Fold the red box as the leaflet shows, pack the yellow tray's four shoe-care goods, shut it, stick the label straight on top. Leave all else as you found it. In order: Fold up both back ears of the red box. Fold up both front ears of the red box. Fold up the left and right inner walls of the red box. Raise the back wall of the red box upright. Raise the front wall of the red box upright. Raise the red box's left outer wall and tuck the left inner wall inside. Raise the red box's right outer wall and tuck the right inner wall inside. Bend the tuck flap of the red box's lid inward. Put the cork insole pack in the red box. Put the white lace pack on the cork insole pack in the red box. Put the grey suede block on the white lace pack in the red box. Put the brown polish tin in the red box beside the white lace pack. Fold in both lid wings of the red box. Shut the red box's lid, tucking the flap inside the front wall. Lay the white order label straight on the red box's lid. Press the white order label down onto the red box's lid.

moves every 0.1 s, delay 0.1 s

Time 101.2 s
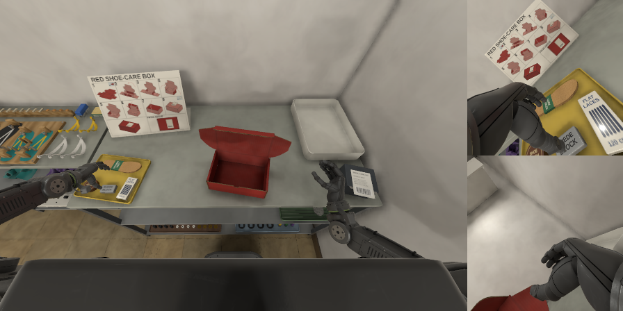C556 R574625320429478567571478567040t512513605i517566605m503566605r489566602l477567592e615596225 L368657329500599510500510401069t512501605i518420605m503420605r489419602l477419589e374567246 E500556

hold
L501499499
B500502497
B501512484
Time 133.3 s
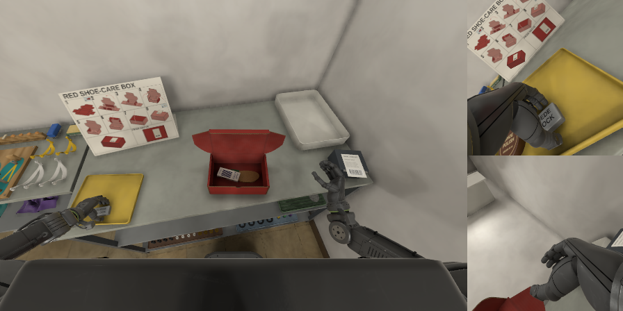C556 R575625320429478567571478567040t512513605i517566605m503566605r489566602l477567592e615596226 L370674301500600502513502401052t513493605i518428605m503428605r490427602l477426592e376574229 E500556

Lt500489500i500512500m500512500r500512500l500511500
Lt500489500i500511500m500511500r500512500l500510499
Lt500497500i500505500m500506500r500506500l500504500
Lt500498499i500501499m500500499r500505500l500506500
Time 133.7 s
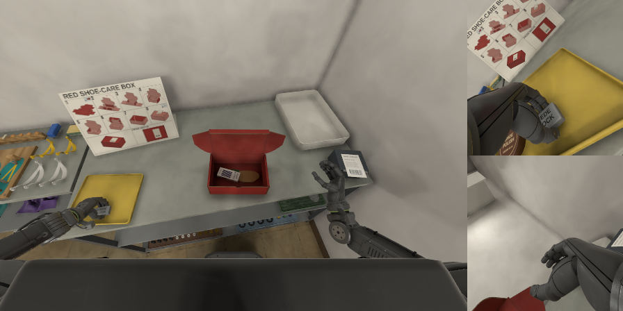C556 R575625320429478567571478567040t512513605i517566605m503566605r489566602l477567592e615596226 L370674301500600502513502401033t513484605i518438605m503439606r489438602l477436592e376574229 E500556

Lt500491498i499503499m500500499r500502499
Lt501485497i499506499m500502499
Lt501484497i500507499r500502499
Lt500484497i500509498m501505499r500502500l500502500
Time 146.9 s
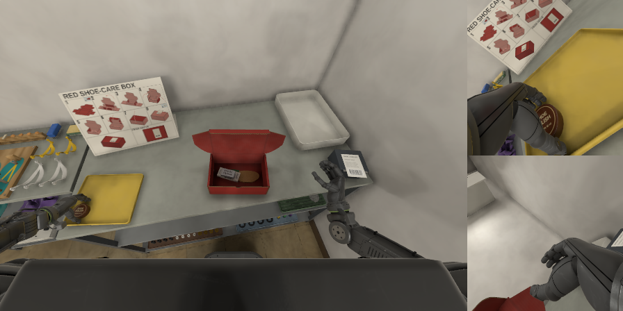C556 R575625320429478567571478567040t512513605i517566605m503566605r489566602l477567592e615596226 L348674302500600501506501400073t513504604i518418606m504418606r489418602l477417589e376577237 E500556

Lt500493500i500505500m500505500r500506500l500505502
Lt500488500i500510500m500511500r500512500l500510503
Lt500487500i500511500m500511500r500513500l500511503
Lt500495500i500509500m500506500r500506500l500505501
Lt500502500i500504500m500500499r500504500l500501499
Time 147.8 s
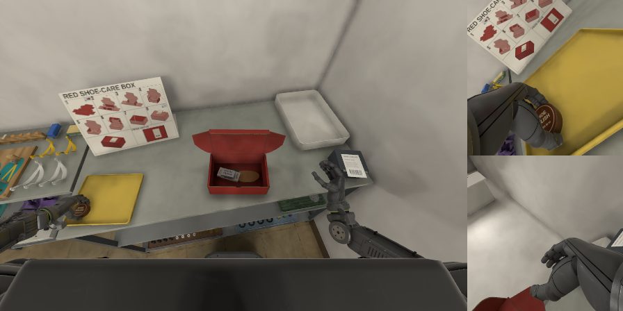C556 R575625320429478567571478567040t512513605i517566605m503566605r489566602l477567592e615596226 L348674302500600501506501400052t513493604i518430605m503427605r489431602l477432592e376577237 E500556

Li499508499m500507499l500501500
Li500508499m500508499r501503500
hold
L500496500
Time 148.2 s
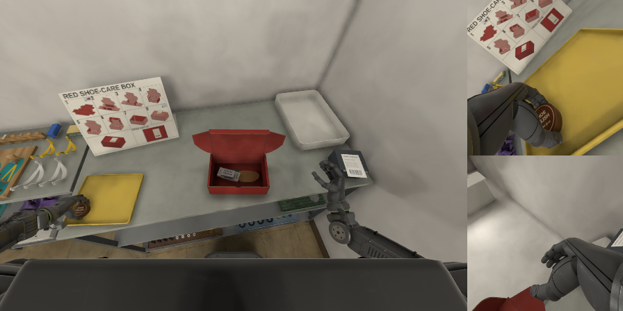C556 R575625320429478567571478567040t512513605i517566605m503566605r489566602l477567592e615596226 L348674302500600501506501400050t514492605i518431605m503428605r489432602l477432592e376577237 E500556

L500493499t499484498m501506499r500503500
L500485499
L500476498
L505469500502500500500
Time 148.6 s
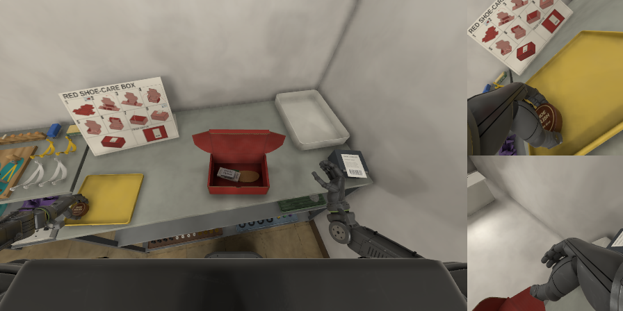C556 R575625320429478567571478567040t512513605i517566605m503566605r489566602l477567592e615596225 L348672302500600501506501400050t513492605i518431605m504428605r489432602l477432592e376575237 E500556

L514467503505500500500
L524469505507500500500
L533471508508500501500
L544475511508500501500
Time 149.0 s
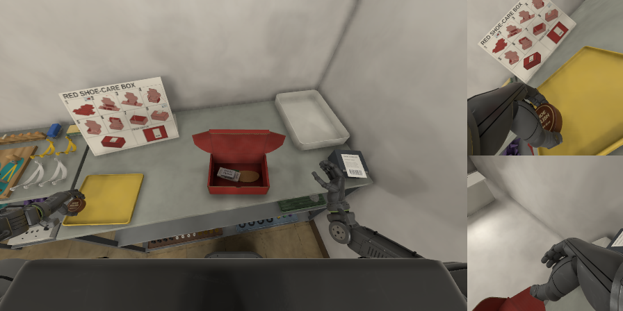C556 R575625320429478567571478567040t512513605i517566605m503566605r489566602l477567592e615596226 L353662303500600507506507400050t513492605i518431605m504428605r489432602l477433592e373565234 E500556

L554479515508501501500
L561484518507501500500
L565488520506502500500
L566490520506502500500
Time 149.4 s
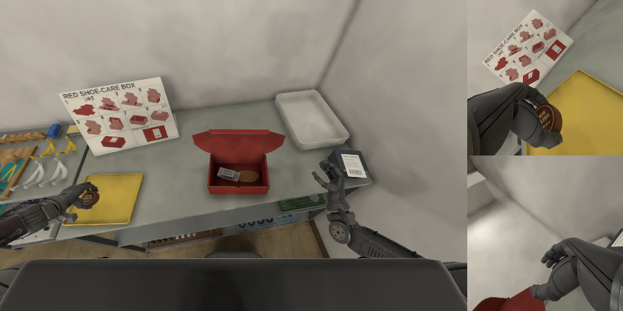C556 R575625320429478567571478567040t512513605i517566605m503566605r489566602l477567592e615596226 L370656308499599514505514401050t513492605i518431605m504428605r489432602l477433592e374564226 E500556

L567492520506502499500
L567492519506502499500e510532495
L567491520506501499500e511535500
L567491520505501500500e513538503
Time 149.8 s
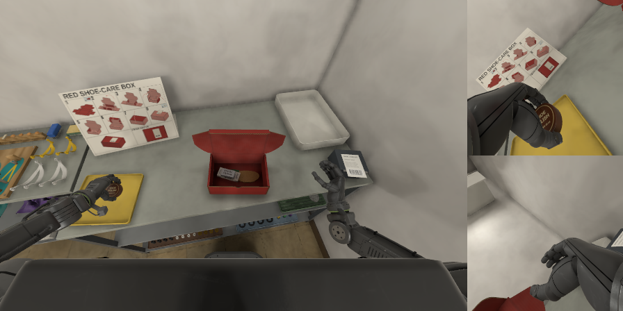C556 R575625320429478567571478567040t512513605i517566605m503566605r489566602l477567592e615596226 L391653315499598521504521402050t513492605i518431605m504428605r489432602l477433592e376571224 E500556

L567491520505502500500e515540507
L567491520505502500500e519543510
L567491519506502499500e523545512
L567491519506502499500
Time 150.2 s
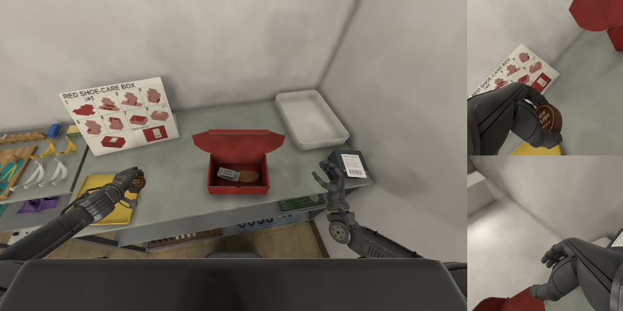C556 R575625320429478567571478567040t512513605i517566605m503566605r489566602l477567592e615596226 L413651321499597526502526403050t513492605i518431605m504428605r489432602l477433592e381584225 E500556

L567492518505503499500
L567492517504504500500
L568492515503505500500
L568493512501507500500
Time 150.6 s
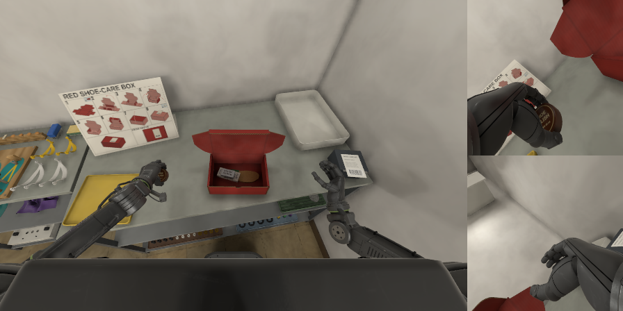C556 R575625320429478567571478567040t512513605i517566605m503566605r489566602l477567592e615596226 L435649327500595531500531405050t513492605i518431605m504428605r489432602l477433592e390600230 E500556

L568494510500508500500
L568494509499509500500e534528529
L568494508499510499500e535525530
L568494507499510499500e537522530
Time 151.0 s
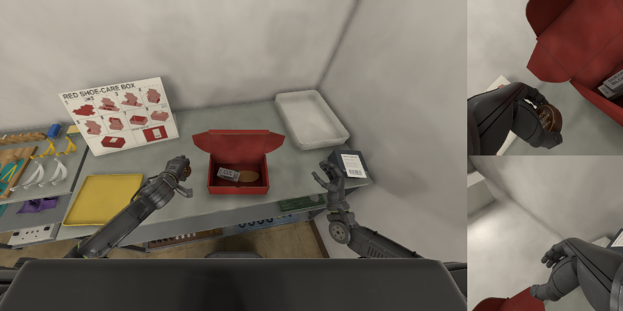C556 R574625320429478567571478567040t512513605i517566605m503566605r489566602l477567592e615596225 L457647331502595531491531405050t513492605i518431605m504428605r489432602l477433592e402612238 E500556

L568494507499510499500e540521530
L568494507499510500500e543518530
L568494507499510500500e545515530
L568495507499510500500e546512530
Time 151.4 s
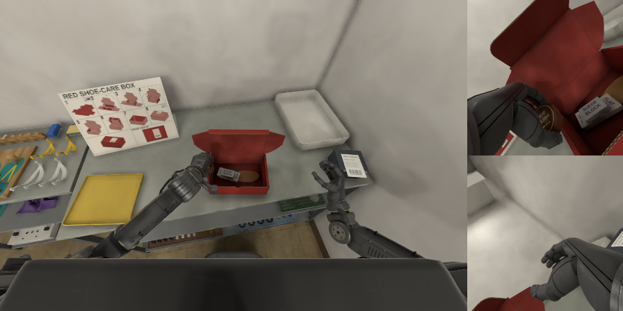C556 R574625320429478567571478567040t512513605i517566605m503566605r489566602l477567592e615596225 L480645334505596529481529406050t513492605i518431605m504428605r489432602l477433592e415619248 E500556

L568497507499509500500e548509528
L568499506499508500500e549507526
L567503504499506500500e548503526
L567509502500504499500e549502521
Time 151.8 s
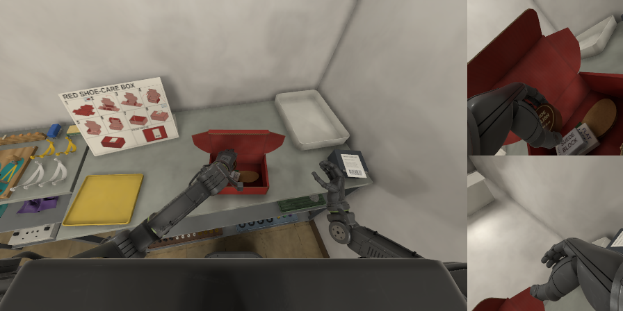C556 R574626320429478567571478567040t512513605i517566605m503566605r489566602l477567592e615596225 L499645336507596527473528408050t513492605i518431605m504428605r489432602l477433592e430623257 E500556

L558512500
L538510499
hold
hold
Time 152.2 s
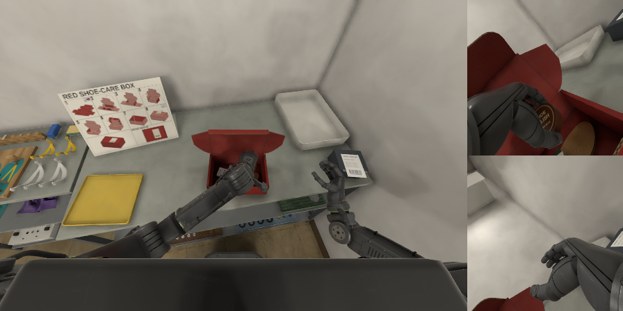C556 R574625320429478567571478567040t512513605i517566605m503566605r489566602l477567592e614596225 L520648336508596526470528409050t513492605i518431605m504428605r489432602l477433592e445623262 E500556

hold
hold
hold
hold
hold
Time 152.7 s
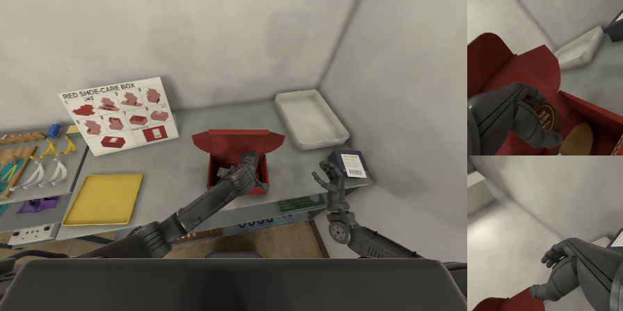C556 R574625320429478567571478567040t512513605i517566605m503566605r489566602l477567592e615596225 L520649336509596526470528409050t513492605i518431605m504428605r489432602l477433592e446623262 E500556

L498500499
hold
hold
hold
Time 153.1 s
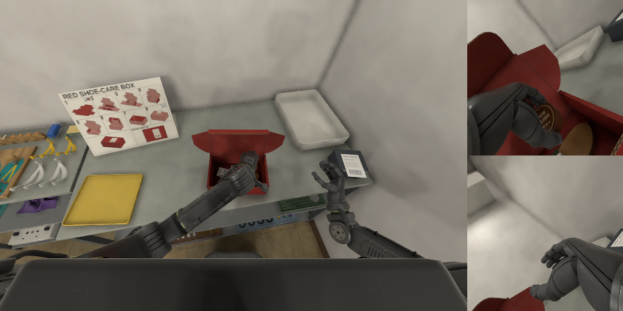C556 R574625320429478567571478567040t512513605i517566605m503566605r489566602l477567592e614596225 L520649336509596526470528409050t513492605i518431605m504428605r489432602l477433592e446623262 E500556

L499515505492500503500
L500532510485500505500
L500550512480500507500
L501558510480500507500
L500550505486500505500t499484498i499506500m500506499r501504499
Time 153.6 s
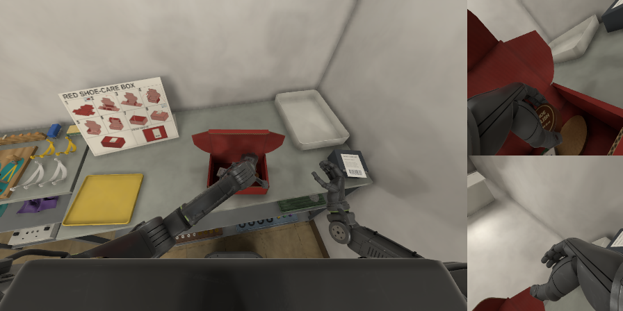C556 R574625320429478567571478567040t512513605i517566605m503566605r489566602l477567592e615596226 L520655338506598517469518407050t513492605i518431605m504428605r489432602l477433592e449622266 E500556

L499535501
L498517499
hold
hold
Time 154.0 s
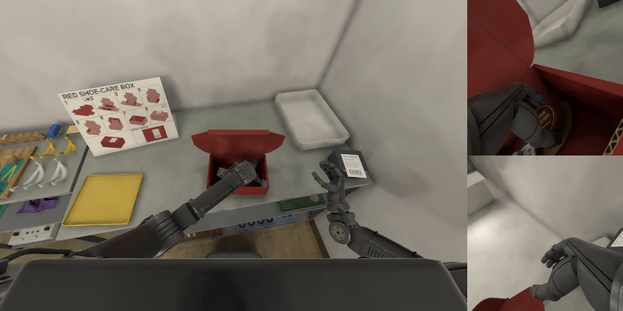C556 R574625319429478567571478567040t512513605i517566605m503566605r489566602l477567592e614596225 L520671339500600502468502405050t513492605i518431605m503428605r489432602l477433592e454620269 E500556

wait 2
L500499499
hold
L500499499
L500499499
hold
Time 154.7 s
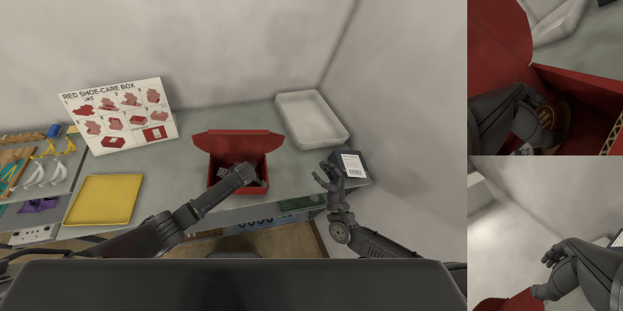C556 R574625320429478567571478567040t512513605i517566605m503566605r489566602l477567592e614596225 L520672339500600502468502405050t513492605i518431605m503428605r489432602l477433592e454620269 E500556

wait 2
R496500501497497493500t500495500i500505500m500505500r500505500l501504500 Lt499492500i500503500m500503500r500501500
R493500503493495487500 L499498499t501500500i500501500m500501500r500501500
R491501505491493481500l500504500 L499495499t500501500i500499500m500499500r500499500l500499500
R491501505490492480500 L499489499501499499500t500501500i500498500m500498500r500498500l500498500
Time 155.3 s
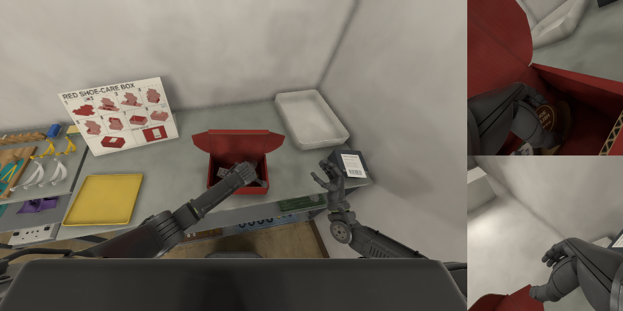C556 R573626320427484566568476569046t512510605i517569605m503569605r489569602l477571592e616594226 L520672339500600502468502405051t513493605i518431606m503428605r489432602l477433592e454620269 E500556

R491501505490492479500 L498473496505494498500t500501500i500497500m500497500r500497500l500497500e495502496
R490501505489492479500 L496458493510490497500t500502500i500497500m500497500r500497500l500496500
R490501506489492479500 L493449489515489496500t500508500i500491500m500492500r500489500l500491499
R490501506489491479500 L488449486519492495500t499508500i500491500r500489500l500490498
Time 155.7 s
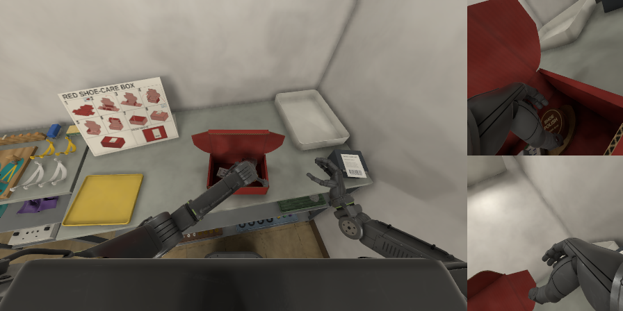C556 R570627322421509560556471578050t512508605i517571605m503571605r489571602l477572592e620587228 L520665339502600506473506404056t513495605i518428606m503425605r489429602l477429592e453621267 E500556

R489500508489491479500 L479451485520495492500m500496500l501493498
R489501509489490480500 L467455484518498488500l500496498
R488501513489489481500 L451463486511501484500e440501474
R487501518488487484500 L439471489504503481500e426493478
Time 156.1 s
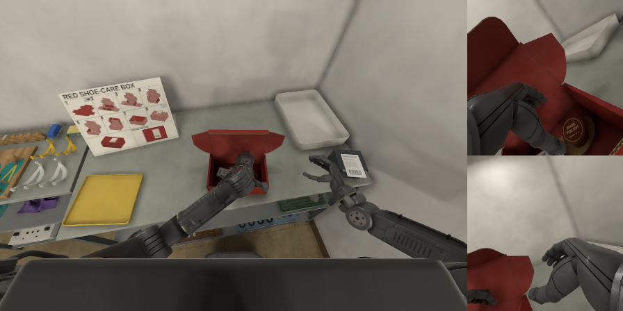C556 R567629325420534549540470586050t512508605i517571605m503571605r489571602l477572592e624581231 L515649335508596527482528406071t513503605i518419606m503419605r489419602l477420590e444624259 E500556

R488501525489486491500 L434479491498505480500e420484483
R490502531490486499500 L434484493495506480500e420475485
R496502534492488507500 L433487493493507480500e419465486
R501502534494490514500 L431487494493507480500e418454487
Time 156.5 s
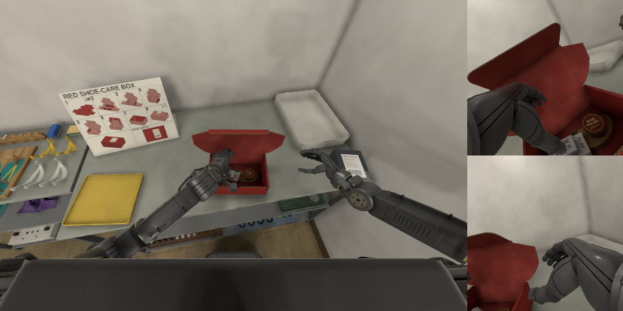C556 R563630331419549532523477595050t512508605i517571605m503571605r489571602l477572592e625579240 L496640333530591528484533407071t512503605i518419606m503419605r489418602l476418589e420620253 E500556

R502500531495491519500 L429486493492508479500t500499500
R501500528496492522500 L429486492492508478500
R500500524497493521500 L436487494492507479500
R500500521497495519500 L447489497494505482500
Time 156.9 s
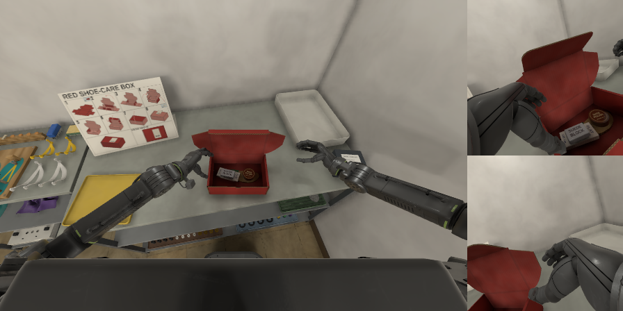C556 R564630342408535520516486598050t512508605i517571605m503571605r489571602l477572592e623578254 L475636330552584516483529406071t513502605i518419606m503419605r489418602l476418589e394603249 E500556

R500500518498496516500 L460491500495504484500
R501500517498497514500 L467493502495502486500
R501500515499497513500 L472495505495500487500
R500500515499497513500 L474496508496498488500
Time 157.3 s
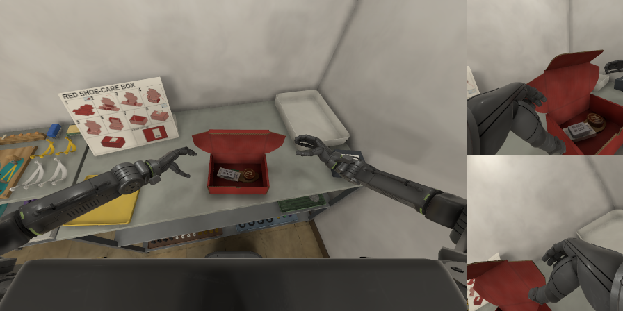C556 R564630348403518514513491599050t512508605i517571605m503571605r489571602l477572592e619583262 L462633329567574508482526405070t513502605i518419606m503419605r489418602l476418589e380582253 E500556

R500500514499497513500 L479498508496498488500
R500500511499498511500 L483498509496499487500
R500500507 L486499513494500483500
L489499518494499480500
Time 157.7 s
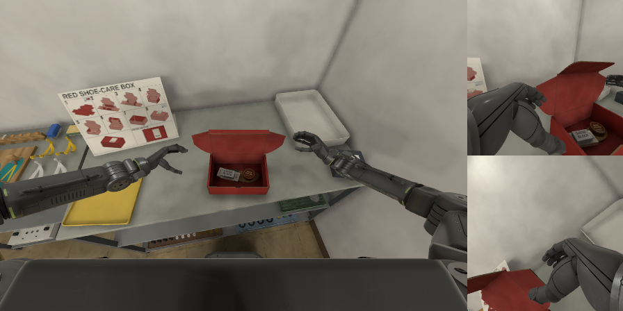C556 R564630352401503510510494599050t512508605i517571605m503571605r489571602l477572592e613587268 L455631332577564506488525404070t513502605i518419606m503419605r489418602l476418589e378568261 E500556

R500499500 L492500522493499477500
L495500525493497477500
L497501526493497477500
L498501527493496477500
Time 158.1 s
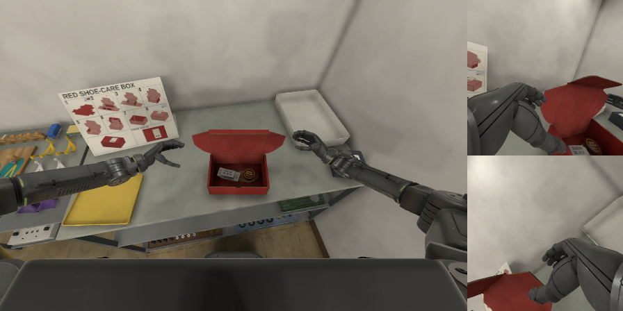C556 R564630354400499510510495599050t512508605i517571605m503571605r489571602l477572592e612588269 L451630339591542503495519402070t513502605i518419606m503419605r489418602l476418589e381569268 E500556

L499501527493496477500
L499501527493495476500
L499501527493495476500
L500501523494496480500
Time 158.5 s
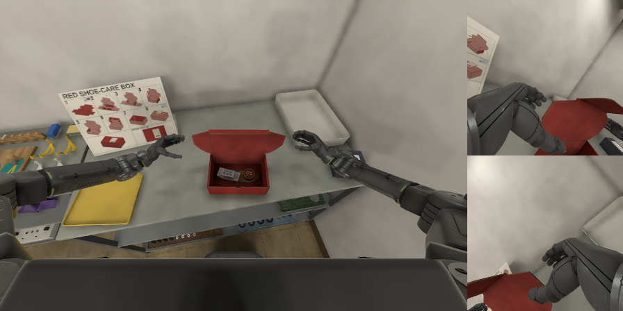C556 R564630354401499510510495599050t512508605i517571605m503571605r489571602l477572592e612588269 L451630349598517505503511401070t513502605i518419606m503419605r489418602l476418589e387576275 E500556

L500500515497497487500
hold
hold
hold
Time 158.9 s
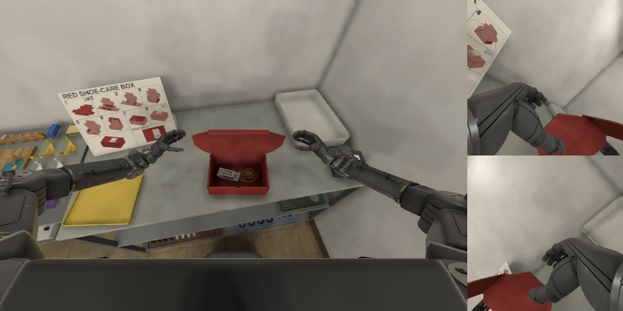C556 R564630354401499510510495599050t512508605i517571605m503571605r489571602l477572592e612588268 L451630355600500508508505400070t513502605i518419606m503419605r489418602l476418589e392581279 E500556

L500499499500500500500
hold
hold
hold
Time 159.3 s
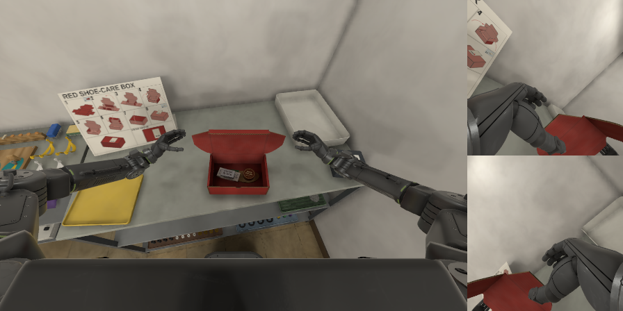C556 R564630354401499510510495599050t512508605i517571605m503571605r489571602l477572592e612588268 L451630355600499508508505400070t513502605i518419606m503419605r489418602l476418589e392581279 E500556

hold
hold
R499499499
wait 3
Re500492508
Re500488512
Re500485516
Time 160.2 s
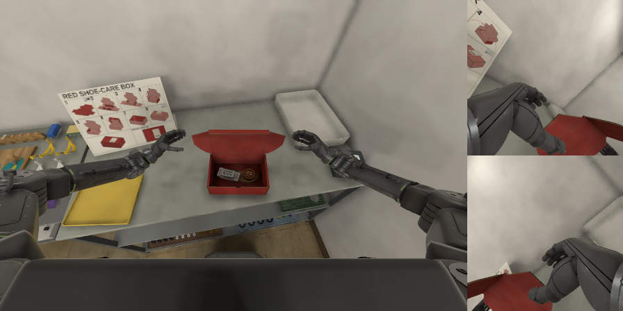C556 R564630354400499510510495599050t512508605i517571605m503571605r489571602l477572592e612588269 L451630355600499508508505400070t513502605i518419606m503419605r489418602l476418589e392581279 E500556

Re499485516
Re498485517
Re497486516
hold
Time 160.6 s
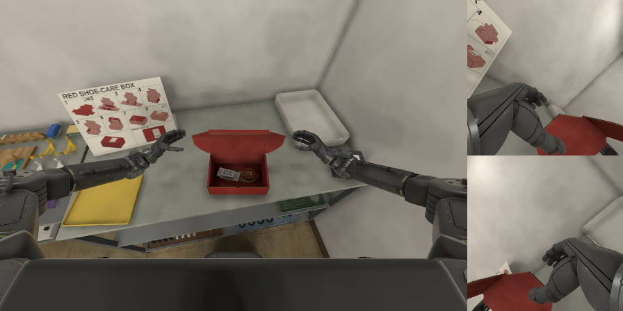C556 R564630354401499510510495599050t512508605i517571605m503571605r489571602l477572592e613583274 L451630355600499508508505400070t513502605i518419606m503419605r489418602l476418589e392581279 E500556

hold
hold
hold
hold
R495499500500501500500t500505500i500495500m500495500r500495500l500496500 L505499499500499500500t500496500i500504500m500505500r500506500l501513503
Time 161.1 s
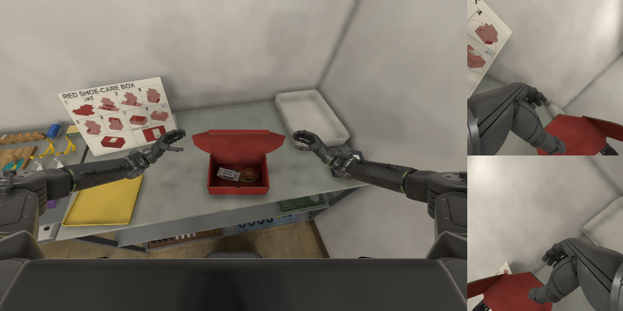C556 R564630354401499510510495599050t512508605i517571605m503571605r489571602l477572592e612580276 L451630355600499508508505400070t513502605i518419606m503419605r489418602l476418589e392581279 E500556

R490499500500503500500 L509499500500497500500
R486499501500504500500i500495500m500495500r500495500 L513499501500496500500t500496500i500504500m500505500r500506500l500511502
R485499500500504500500t500504500i500495500m500495500r500495500l500497499 L514500501500496500500t500496500i500504500m500505500r500506500l500507500
R484499501500504500500t500504500i500495500m500495500r500495500l500497500 L515500501500496500500t500496500i500504500m500505500r500505500l500505500
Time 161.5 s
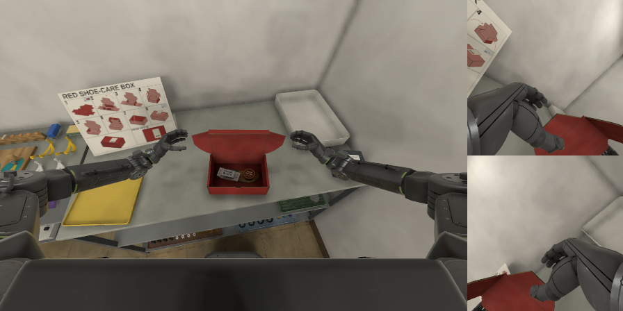C556 R561630354401499513513495599040t512513605i517566605m503566605r489566602l477568592e612580276 L454630355599500511511505401062t513498605i518423606m503424605r489424602l477431592e393582279 E500556

R484499501500505500500t500504500i500495500m500495500r500495500l500496500 L515499501500495500500t500496500i500504500m500505500r500505500l500505500
R484500501500505500500t500504500i500495500m500495500r500494500l500495500 L514499501500495500500t500496500i500504500m500505500r500505500l500506500
R484500501500505500500t500505500i500495500m500495500r500494500 L514499501500495499500t500496500i500504500m500505500r500505500l500506500
R484499501500505500500t500505500i500495500m500495500r500494500l500496500 L514499501500496499500t500496500i500504500m500505500r500505500l500505500
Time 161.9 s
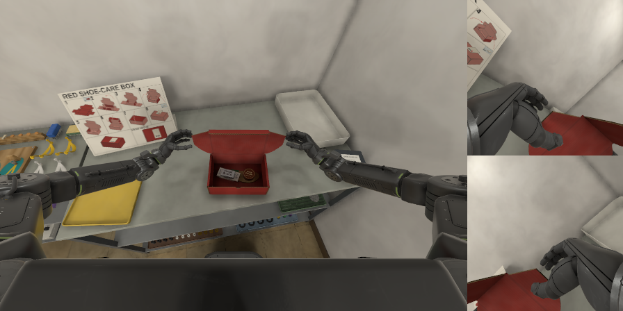C556 R556630355402499517518495598031t512517605i517560605m503560605r490560602l477564592e612582275 L458630356599500515515505401053t513494605i518428606m503429605r489430602l477437592e393583279 E500556

R484499501500505500500t500505500i500495500m500494500r500494500l500495500 L515500501500496499500t500496500i500504500m500505500r500505500l500505500
R484499501500504501500t500505500i500495500m500494500r500494500l500495500 L515499501500496500500t500496500i500505500m500505500r500505500l500505500
R485499501500504501500t500505500i500495500m500494500r500494500l500495500 L514499501500495500500t500496500i500505500m500505500r500505500l500505500
R489499500t500505500i500495500m500494500r500494500l500495500 L510499500t500495500i500505500m500505500r500505500l500505500
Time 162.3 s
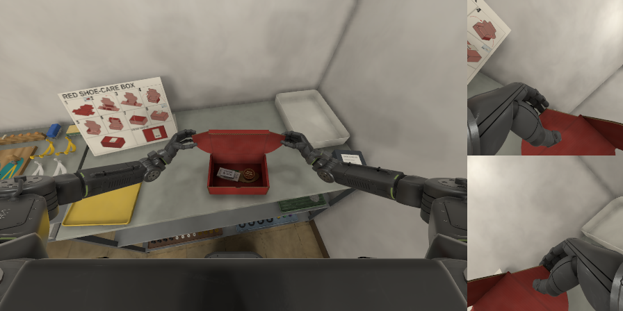C556 R551630356403499523523495597019t512522605i517554605m503554606r489553603l477558592e611584274 L463630357598499520520505402043t513489605i518433606m503436605r489436602l477444592e395586278 E500556

Rt500506500i500495500m500494500r500494500l500495500 L505499500t500495500i500506500m500505500r500505500l500505500
Rt500506500i500495500m500494500r500494500l500495500 Lt500495500i500506500m500505500r500505500l500505500
R500499499t500506500i500495500m500494500r500494499l500495500 Lt500495500i500506500m500505500r500505500l500505500
Rt500506500i500495500l500495500 Lt500494500i500506500m500505500r500505500l500505500
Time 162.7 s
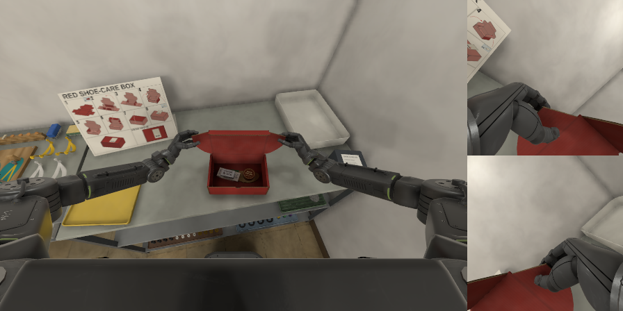C556 R549630357403499525525495597006t513529605i517548605m503547606r489546603l477552592e611585274 L465630358597499523523505403031t513484605i518440606m503442605r489442602l476450592e395587278 E500556

Rt500506500i500495500r500499499l500495500 L500499499t500494500i500506500m500505500r500505500l500505500
Rt501508497i500497498m500498498r500498499l500491500 Lt500494500i500506500m500505500r500505500
R499499498500502500500t502515494i500494497m500496497l500493500 L500499498500499500500t500494500i500506500m500505500r500505500l501500500
R498499494500508500500t502520490i499491495m501494496r501497499 L501499494500493499500t500494500i500506500m500506500r500505500
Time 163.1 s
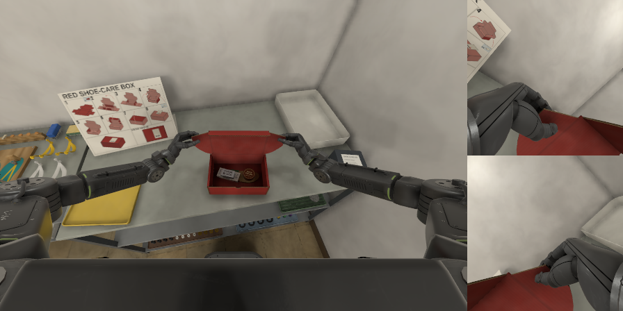C556 R549630357403498525525495597000t513532605i518544606m503544606r489544602l476544592e611585274 L465630358597499523523505403016t513477605i518448606m503448606r489449602l476455592e395587278 E500556

R498499490500515501500r501497499 L502499489500486499500t500494500i500506500m500506500r500505500e497511485
R497499486500520501500t502520491i499490496m501494497e505512480 L503499486500480499500t500494500i500507500m500506500r500505500e497516480
R496499484499522501500i500491496l502497499e502514481 L504499484500477499500t500494500i500506500m500506500r500505500e500518480
R495499484499523501500e499515484 L505499485499477499500t500494500i500505499
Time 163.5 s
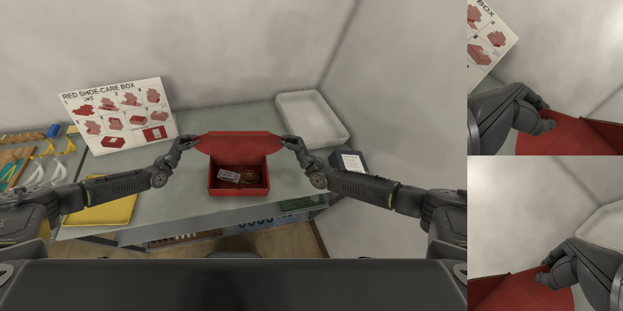C556 R548629354408498540540495592000t513533604i517544605m504543605r490543602l476543593e612587270 L465629355593498538538505407003t513470605i518454606m503455606r489455602l477454592e394590274 E500556

R493500486499523501500t502520492 L506500486499477499500t500496498i500505498m500501499r500504500
R492500487499523501500 L508500487499477499500t501488495i499508497m500502498r500505500
R491500488499523502500 L509500487499477499500t502482492i499511496m500504497r501503499l500501500
R489500487499523502500 L510500487499477499500t502480492i498512495m501506497r501504498
